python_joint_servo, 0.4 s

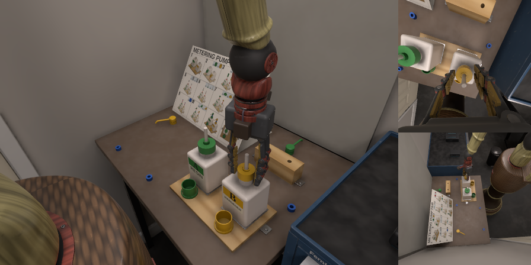R joints -14 16 44 100 1 20 163, 480 114 165, 0 0 -100, 50 -87 0, 52. Torso joints 417. Base. Camera 193 -232 610, 36 72 -59, 87 -49 -8
arm.servo_j([-0.243, 0.284, 0.765, 1.740, 0.015, 0.349, 2.849])
arm.gripper.move(0.052)
torso.move(0.417)
base.move(0.000, 0.000, 0.000)

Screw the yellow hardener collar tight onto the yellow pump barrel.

arm.servo_j([-0.246, 0.286, 0.766, 1.736, 0.007, 0.354, 2.367])
